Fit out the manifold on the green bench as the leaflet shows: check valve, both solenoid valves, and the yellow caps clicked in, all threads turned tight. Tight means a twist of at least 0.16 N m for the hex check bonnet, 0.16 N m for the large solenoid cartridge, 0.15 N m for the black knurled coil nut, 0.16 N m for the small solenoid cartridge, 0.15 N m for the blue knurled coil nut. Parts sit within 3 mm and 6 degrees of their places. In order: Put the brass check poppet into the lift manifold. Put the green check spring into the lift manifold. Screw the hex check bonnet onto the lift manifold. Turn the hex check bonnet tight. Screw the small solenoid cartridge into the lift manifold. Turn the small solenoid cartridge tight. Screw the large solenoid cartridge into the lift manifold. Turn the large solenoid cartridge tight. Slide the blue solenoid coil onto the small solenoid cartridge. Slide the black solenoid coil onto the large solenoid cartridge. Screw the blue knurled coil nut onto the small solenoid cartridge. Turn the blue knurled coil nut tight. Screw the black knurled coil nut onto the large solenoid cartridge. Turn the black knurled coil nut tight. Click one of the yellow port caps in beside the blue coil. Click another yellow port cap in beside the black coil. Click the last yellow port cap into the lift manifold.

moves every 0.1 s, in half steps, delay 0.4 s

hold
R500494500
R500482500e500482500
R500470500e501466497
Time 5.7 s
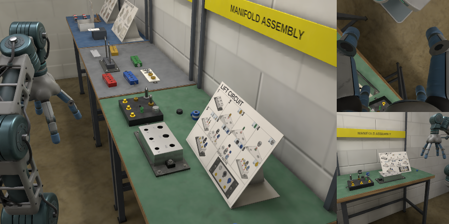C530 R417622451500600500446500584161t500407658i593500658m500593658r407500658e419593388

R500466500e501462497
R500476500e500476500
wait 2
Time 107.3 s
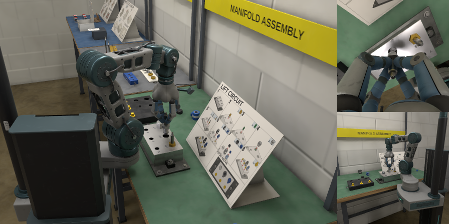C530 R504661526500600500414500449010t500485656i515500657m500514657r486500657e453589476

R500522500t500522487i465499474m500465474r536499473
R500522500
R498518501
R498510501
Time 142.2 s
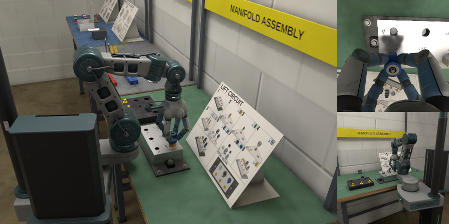C530 R511670509500600500539500592030t500475657i524500658m500524657r476500657e443590491

Ri480498490r518498492
Rt500505498i490499496m500491496r509499496
Rt500499500i500500501m500499500r501500500
Rt500498500i502500500m500502500r498500500
Rt500496500i504500500m500504500r496500500
Rt500494500i508500499m500507500r493500500
Rt500494500m500507500r493500500
Rt500497500i504500499m500505500r496500500
Rm500502500
hold
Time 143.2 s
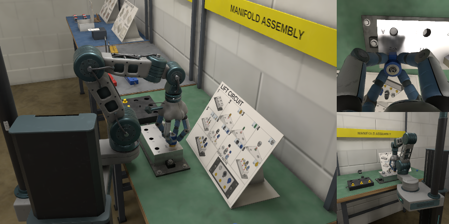C530 R511671509500600500539500592035t500473657i527500658m500526657r474500657e443590491

hold
R500478500
R498454501t500493500i507500500m500507500r493500500
R500438504502498499500t500486500i514500500m500514500r485500500
R504438516502496499500
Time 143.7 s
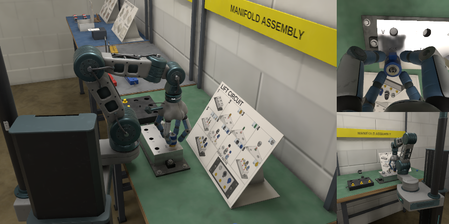C530 R511671509500600500539500592046t500468657i533500657m500532657r468500657e443590491

R515454544502494499500i509500500m500509500r491500500
R522476574504492498500
R529500598505490497500
R531514611506488494500
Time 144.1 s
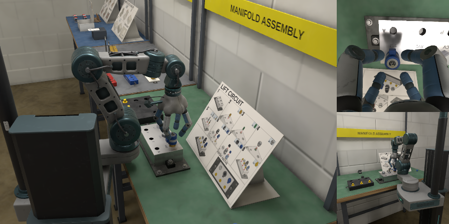C530 R511663510501600500539500592058t500461657i538500657m500538657r462500658e441591490

R533522614508486493500
R534526616508486493500
R537526614509486491500
R541526612509484491500
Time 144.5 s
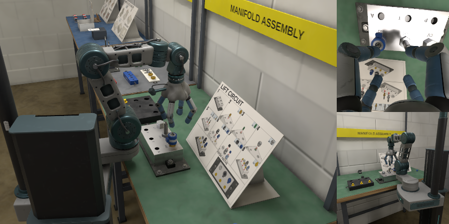C530 R515657523502600502533497594074t500454657i547500657m500546657r454500658e447589494

R545526612509482491500
R549526610509482488500
R554526607509484488500
R557524604508484489500
